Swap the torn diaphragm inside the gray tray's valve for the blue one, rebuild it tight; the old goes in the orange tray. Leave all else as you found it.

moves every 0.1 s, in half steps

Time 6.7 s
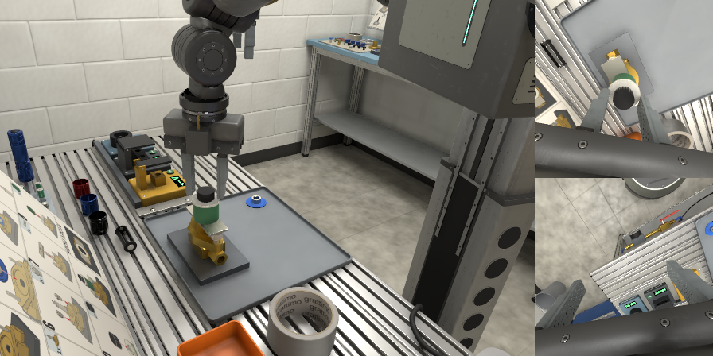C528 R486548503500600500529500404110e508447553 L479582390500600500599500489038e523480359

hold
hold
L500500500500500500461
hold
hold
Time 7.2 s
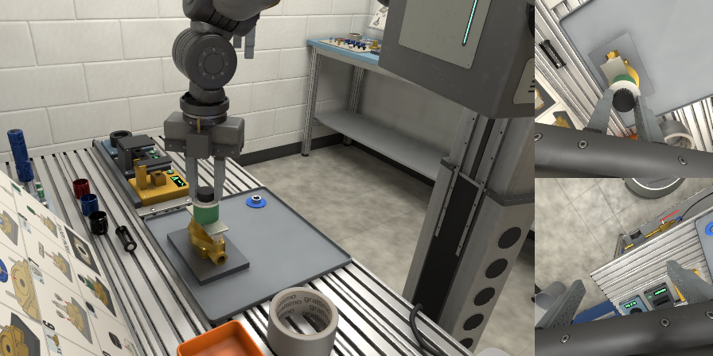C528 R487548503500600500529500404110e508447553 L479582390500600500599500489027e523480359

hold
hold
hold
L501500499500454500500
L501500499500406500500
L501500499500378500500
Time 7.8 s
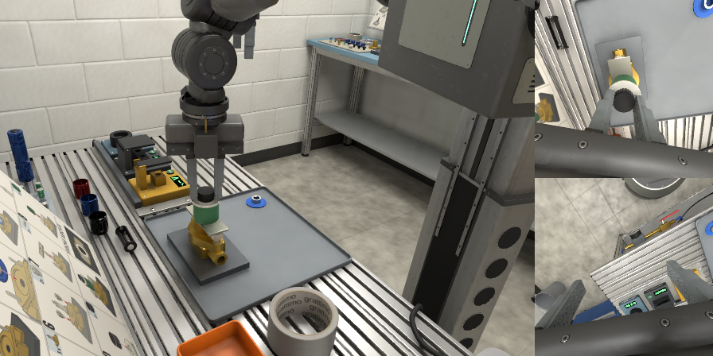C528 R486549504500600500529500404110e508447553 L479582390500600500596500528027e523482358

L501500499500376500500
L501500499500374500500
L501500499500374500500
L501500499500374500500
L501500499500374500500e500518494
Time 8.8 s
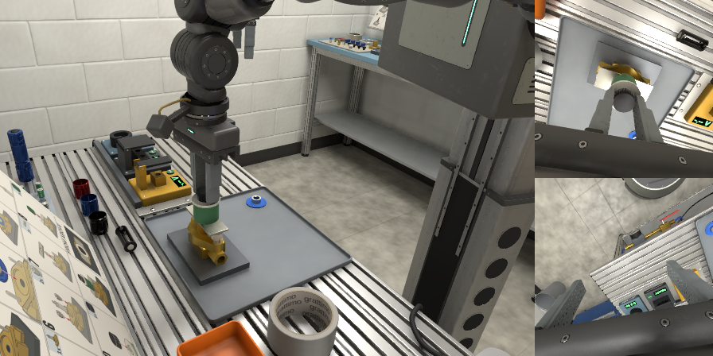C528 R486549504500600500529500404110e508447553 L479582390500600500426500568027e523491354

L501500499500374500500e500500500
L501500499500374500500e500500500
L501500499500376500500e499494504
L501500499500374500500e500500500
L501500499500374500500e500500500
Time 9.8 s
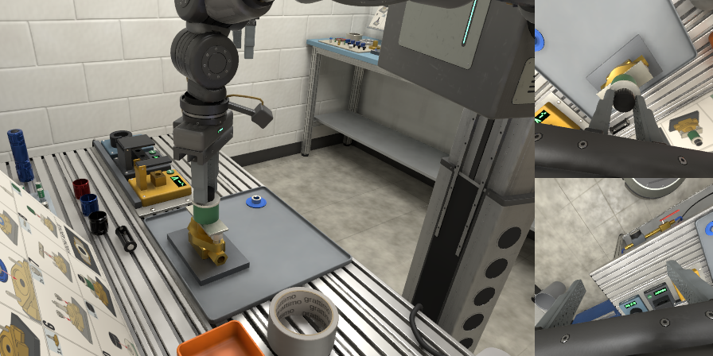C528 R486549504500600500529500404110e508447553 L479582390500600500478500402027e523491354

L501500499500440500510
L501500499500470500508
hold
hold
L501500501500508500500
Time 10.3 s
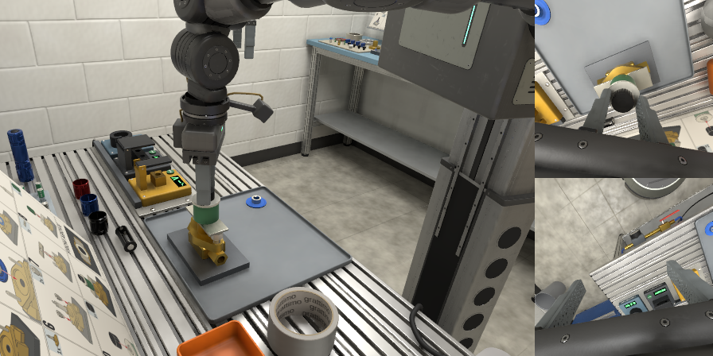C528 R487548503500600500529500404110e508447553 L479582390500600500498500400035e523492353

L501500501500548500500
L500500500500592500500e499476510
L500500500500618500500
L500498500500624500500
L501500501500624500500e500470516
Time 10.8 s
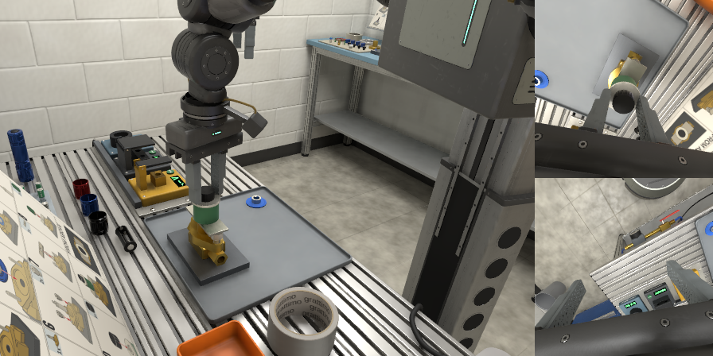C528 R487548503500600500529500404110e508447553 L479582390500600500425500434035e523488355

L500498500500626500500
L500500500500624500500
L500498500500624500500
L500500500500624500500
L501500499500624500500e500494503
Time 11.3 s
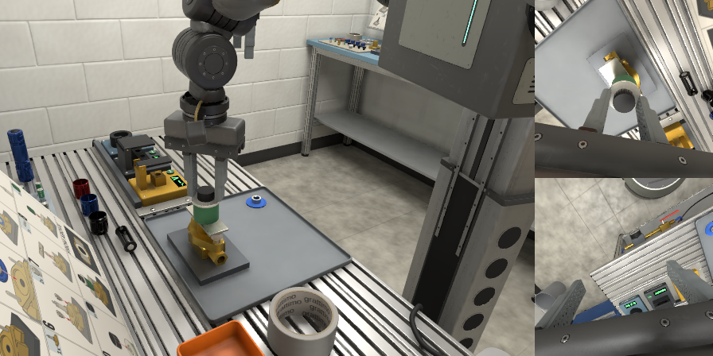C528 R487548503500600500529500404110e508447553 L479582390500600500406500533035e523481358

L501500499500626500500
L500498500500624500500e501502496
L500498500500626500500e500500500
L500500500500624500500e501502496
L500500500500626500500e500500500
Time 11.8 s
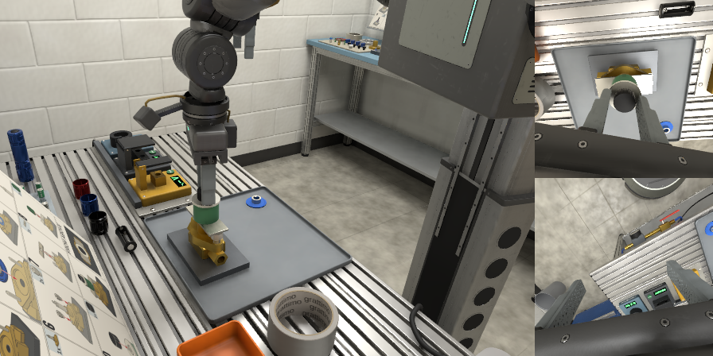C528 R486548503500600500529500404110e508447553 L479582390500600500473500596035e523481359

L500500500500624500500e500500500
L500500500500626500500e500500500
L501500499500624500500e501498499
L500500500500624500500e501498499
L500500500500624500500e501498499
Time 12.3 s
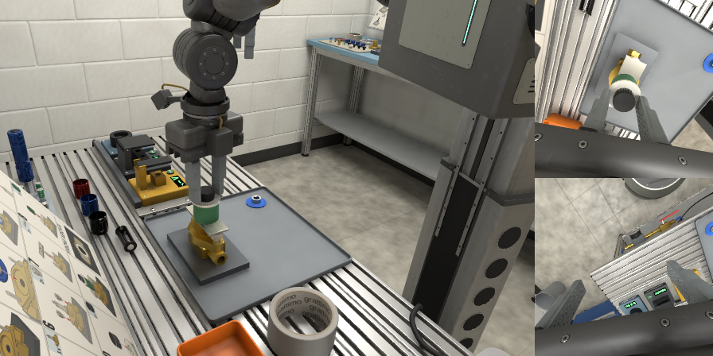C528 R487548503500600500529500404110e508447553 L479582390500600500577500563035e523481359

L500498500500624500500e500500500
L500500500500626500500e501498499
L500500500500624500500e501502496
L500500500500620500500
L500500500500592500500
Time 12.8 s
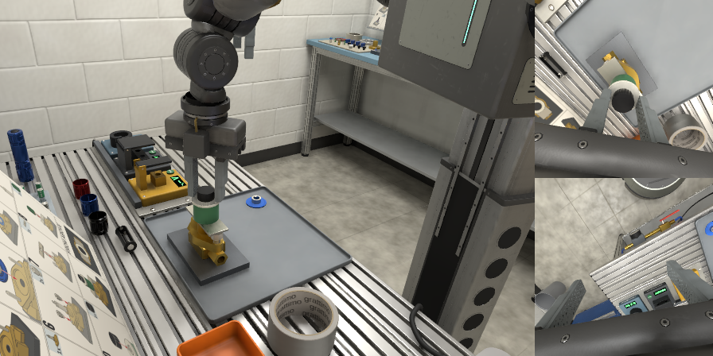C528 R486548503500600500529500404110e508447553 L479582390500600500594500465035e523480359

L500498500500562500465
L501500501501530499500
hold
L501500499
hold
hold
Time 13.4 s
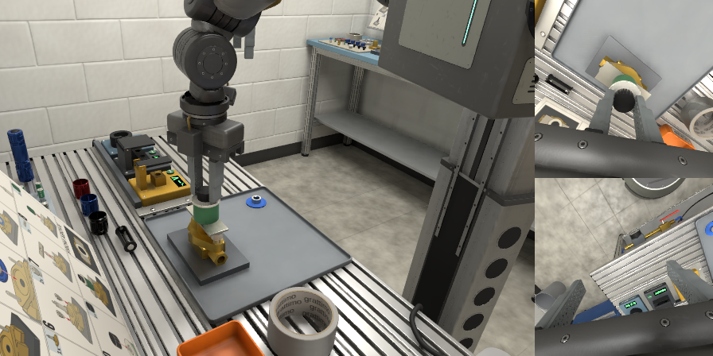C528 R486548504500600500529500404110e508447553 L479582390500600500585500448027e523479360

L501500499500454500500
L501500499500408500500
L501500499500380500500
L501500499500380500500
L501500499500380500500
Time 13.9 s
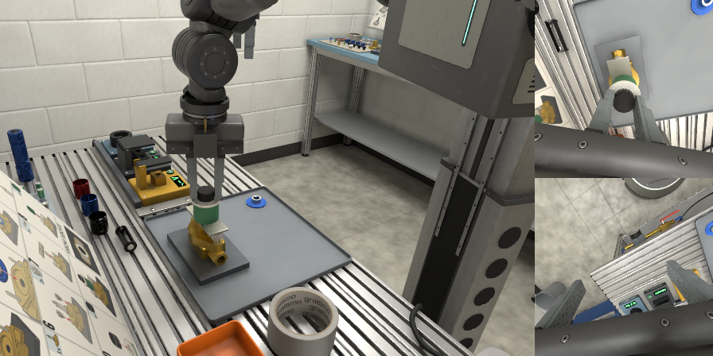C528 R486548504500600500529500404110e508447553 L479582390500600500597500525027e523483357

L501500499500380500500
L501500499500380500500
L501500499500378500500
L501500499500380500500e501520490
L501500499500380500500e500508497
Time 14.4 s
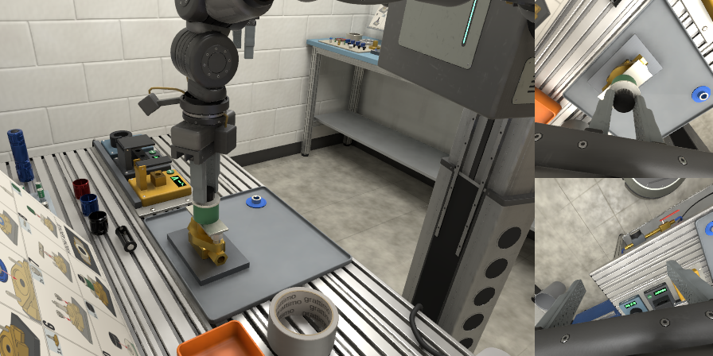C528 R486548504500600500529500404110e508447553 L479582390500600500539500592027e523490354

L501500499500380500500e500500500
L501500499500378500500e500500500
L501500499500378500500e501504496
L501500499500378500500e500500500
L501500499500378500500e501496499
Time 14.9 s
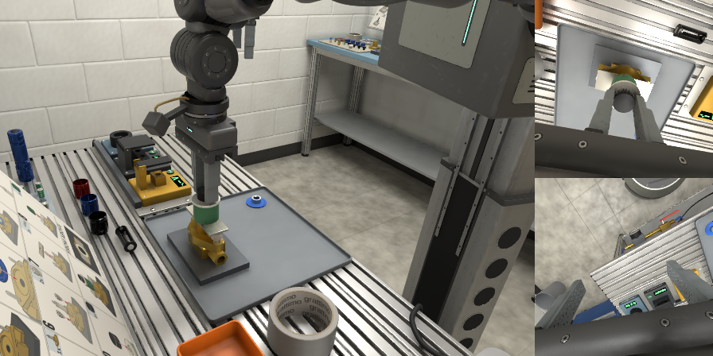C528 R486548504500600500529500404110e508447553 L479582390500600500433500575027e523491354

L501500499500380500500e501496499
L501500499500380500500e500500500
L501500499500380500500e501502496
L501500499500380500500e500498500
L501500499500378500500e500500500
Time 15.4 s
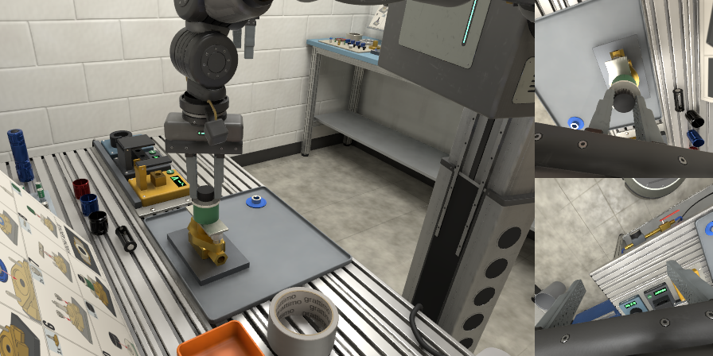C528 R486548504500600500529500404110e508447553 L479582390500600500400500492027e523490354

L501500499500380500500e500500500
L501500499500378500500e501504496
L501500499500378500500e500500500
L501500499500384500500e500500500
L501500499500410500500e500500500
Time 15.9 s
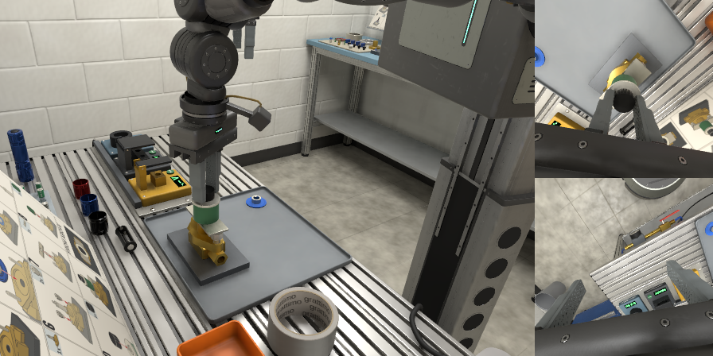C528 R486548504500600500529500404110e508447553 L479582390500600500462500407027e523490354

L501500499500440500510e501494499
L501500499500470500508
hold
hold
L500500500500508500500
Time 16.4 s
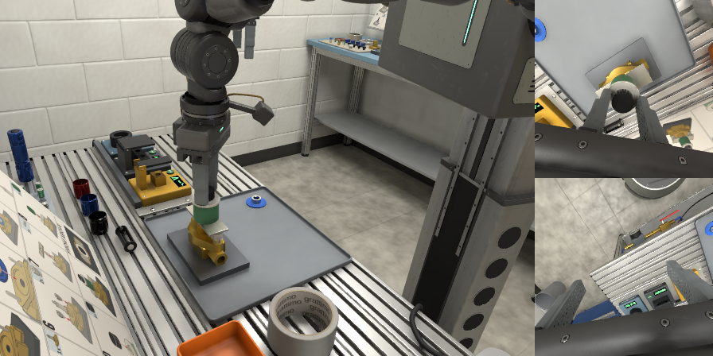C528 R487548503500600500529500404110e508447553 L479582390500600500481500402035e523490354

L500500500500546500500
L500500500500588500500e501478508
L501500501500616500500
L501498501500620500500
L501498501500620500500e501466517
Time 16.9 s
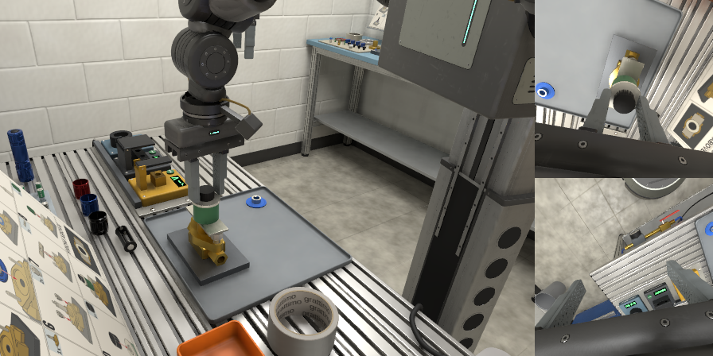C528 R487548503500600500529500404110e508447553 L479582390500600500417500445035e523486356

L499498499500622500500
L499500499500622500500
L500500500500620500500e502488504
L501500499500620500500e501498499
L500500500500622500500
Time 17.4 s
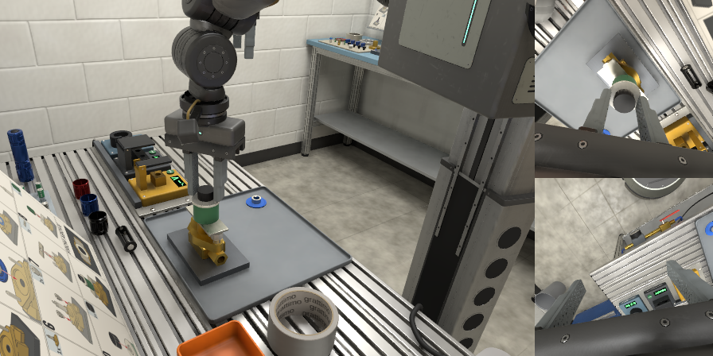C528 R487549504500600500529500404110e508447553 L479582390500600500410500544035e523481359

L500500500500620500500e500500500
L500498500500620500500e501506493
L503500500500620500500
L500500500500622500500e500500500
L500500500500622500500
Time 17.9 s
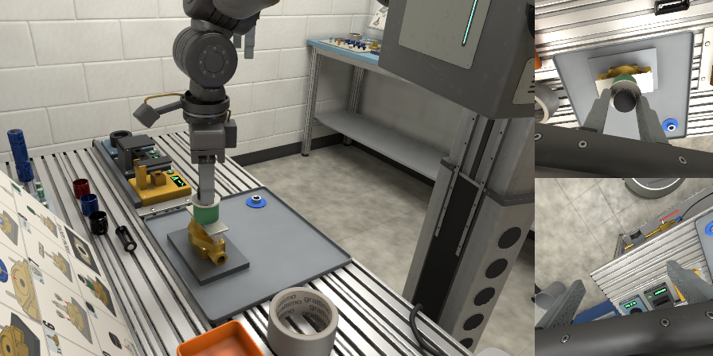C528 R486548503500600500529500404110e508447553 L479582390500600500491500600035e523480359

L500500500500620500500e500502497
L500498500500620500500e501502496
L500500500500620500500
L499500499500622500500e501500499
L500500500500620500500
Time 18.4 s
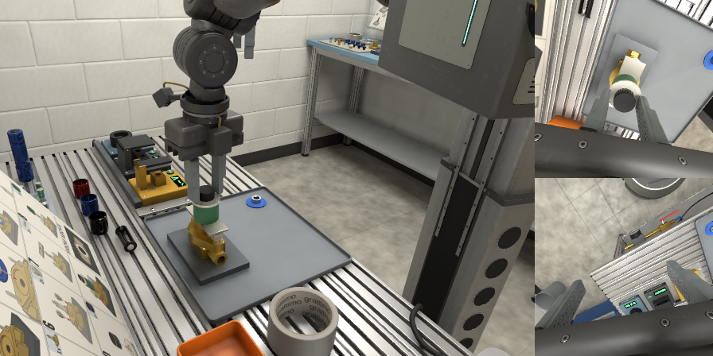C528 R487548503500600500529500404110e508447553 L479582390500600500580501560035e523480359

L503500500501620499500e500504497
L500498500500620500500e500502497
L500500500500622500500
L500500500500616500500
L500500500500592500500
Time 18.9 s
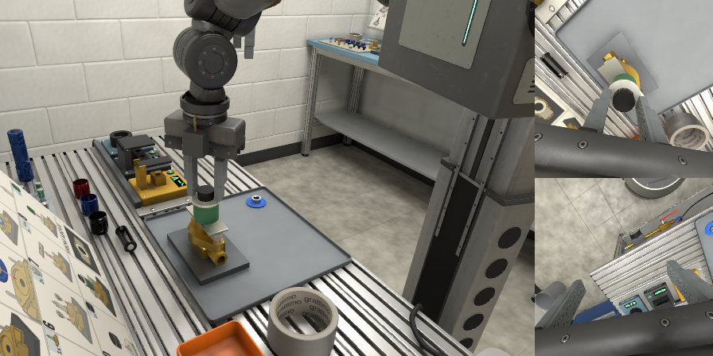C528 R486548503500600500529500404110e508447553 L479582390500600500596500473035e523479360

L501500501500558500465
L501500501500528500500
hold
L501500499
hold
hold
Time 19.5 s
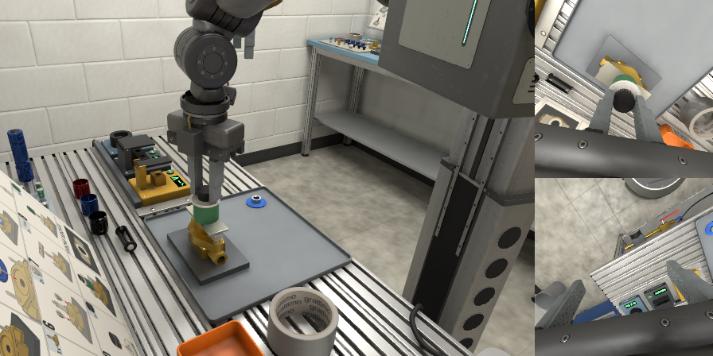C528 R486548504500600500529500404110e508447553 L479582390499600500586500448027e523477361

L501500499500454500500
L501500499500410500500
L501500499500382500500
L501500499501380499500
L501500499500380500500
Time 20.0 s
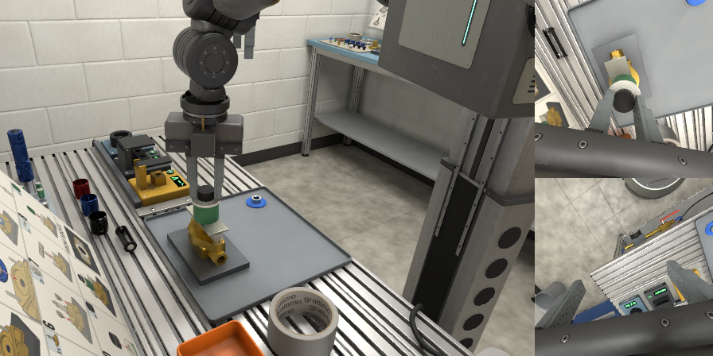C528 R486548503500600500529500404110e508447553 L479582390500600500599500514027e523482358

L501500499500380500500
L501500499500378500500
L501500499500378500500
L501500499500380500500
L501500499500380500500
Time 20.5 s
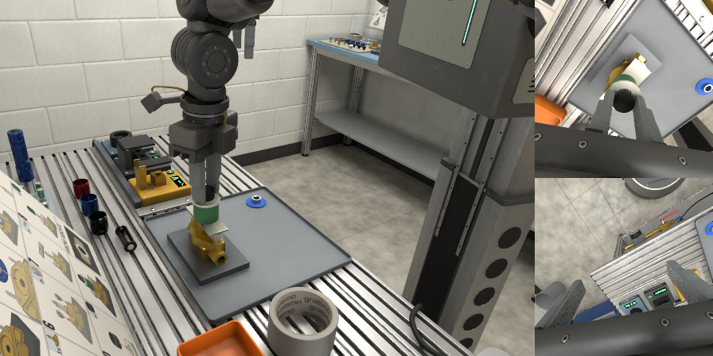C528 R486548504500600500529500404110e508447553 L479582390500600500539500592027e523489354

L501500499500380500500e500510497
L501500499500380500500e501496499
L501500499500378500500e501494499
L501500499500378500500e500500500
L501500499500380500500e500500500
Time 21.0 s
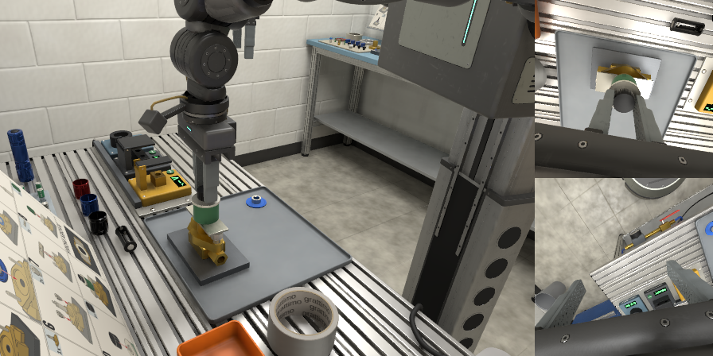C528 R486548504500600500529500404110e508447553 L479582390500600500441500581027e523490354

L501500499500380500500e501496499
L501500499500380500500
L501500499500380500500e500500500
L501500499500380500500e500500500
L501500499500380500500e499494504
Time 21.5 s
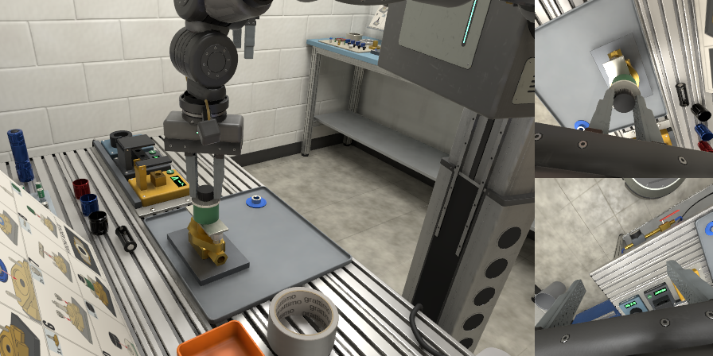C528 R486548504500600500529500404110e508447553 L479582390500600500400500492027e523490354

L501500499500378500500e500500500
L501500499500380500500e501494499
L501500499500380500500
L501500499500384500500e500500500
L501500499500410500500
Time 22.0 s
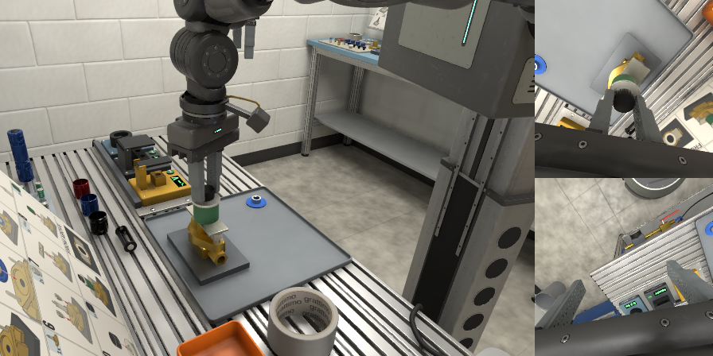C528 R486549504500600500529500404110e508447553 L479582390500600501454500411027e523491353

L501500499500440500510
L501500499500470500508
hold
hold
L501498501500508500500
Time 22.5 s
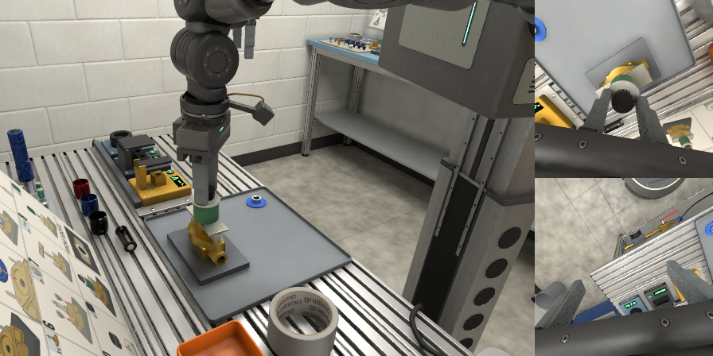C528 R487548503500600500529500404110e508447553 L479582390500600500481500402035e523491353

L501500501500546500500
L499500501500588500500e499478510
L500500500500614500500
L500498500500622500500
L501500499500622500500e501468514
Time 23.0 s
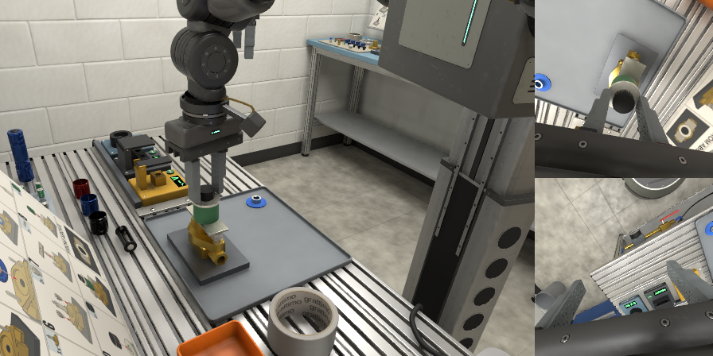C528 R486548504500600500529500404110e508447553 L479582390500600500423500437035e523487355

L500498500500622500500
L500498500500620500500
L500500500500620500500
L500500500500620500500e501486508
L500500500500620500500e501494501
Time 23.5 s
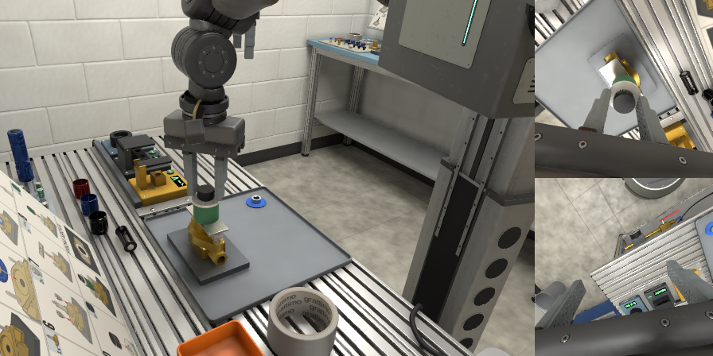C528 R487548504500600500529500404110e508447553 L479582390500600500406500534035e523481358

L500498500500620500500
L501500499500622500500e501498499
L500498500500620500500e500500500
L501502501500622500500e501502496
L500500500500622500500e500500500
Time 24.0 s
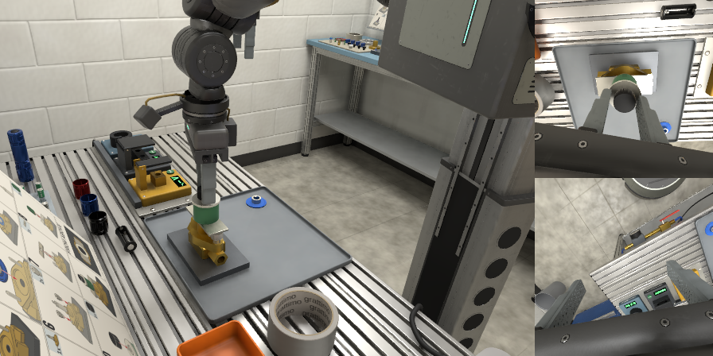C528 R487548503500600500529500404110e508447553 L479582390500600500480500598035e523480359

L500500500500620500500
L500498500500620500500e501502496
L500498500500620500500
L501502499501620499500e500504497
L499500499500620500500e501502496
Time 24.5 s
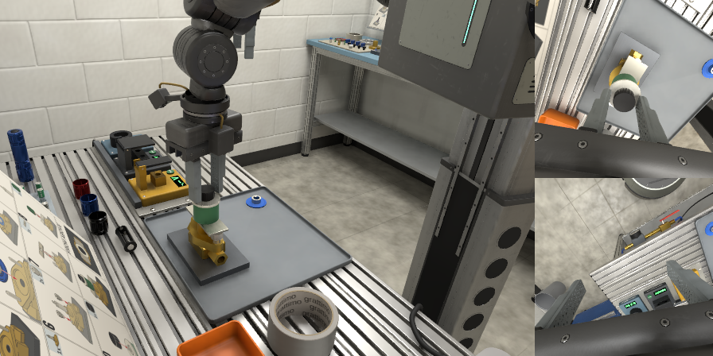C528 R487548503500600500529500404110e508447553 L479582390500600500573500568035e523480359

L500500500500622500500e501506493
L500500500500620500500e501502496
L500500500500620500500e500500500
L500500500500614500500e500496503
L500498500500592500500
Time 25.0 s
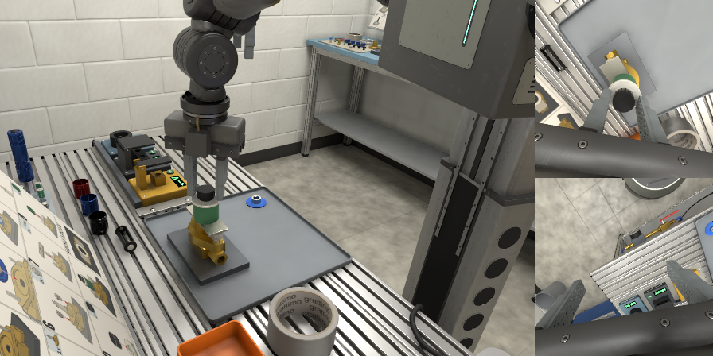C528 R487548503500600500529500404110e508447553 L479582390500600500596500473035e523480359

L501498501500560500465
L503500500500530500500
hold
L501500499
hold
hold
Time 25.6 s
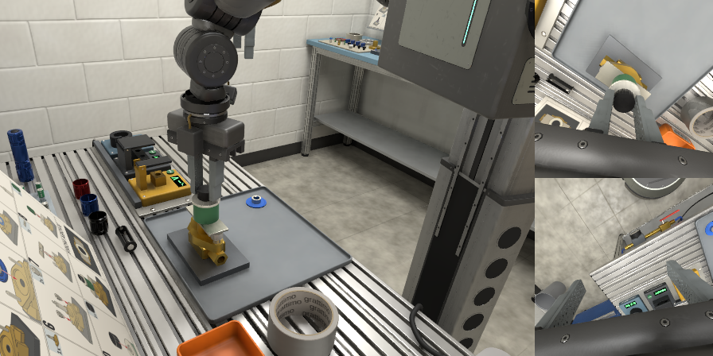C528 R486548504500600500529500404110e508447553 L479582390499600500585501448026e523479359

L501500499500452500500
L501500499501406499500
L501500499501378499500
L501500499500376500500
L501500499500374500500
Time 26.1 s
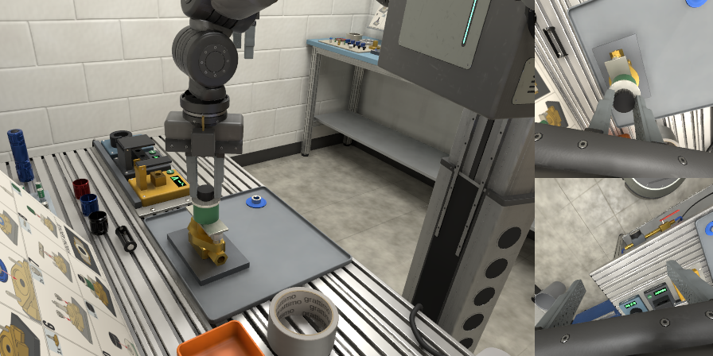C528 R486548504500600500529500404110e508447553 L479582390500600500599500516026e523484356

L501500499500376500500
L501500499500376500500
L501498499500376500500
L501498499500376500500e501512493
L501498499500376500500e501504496
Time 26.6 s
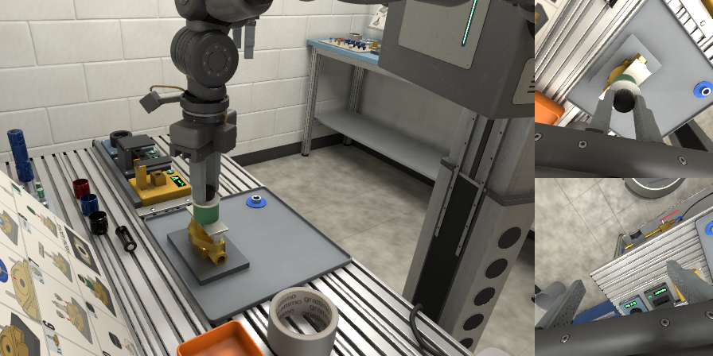C528 R486549504500600500529500404110e508447553 L479582390500600500534500594026e523490354

L501498499500378500500e501494499
L501498499500376500500e500498500
L501498499500376500500e501494499
L501498499500374500500e500500500
L501498499500376500500e500500500
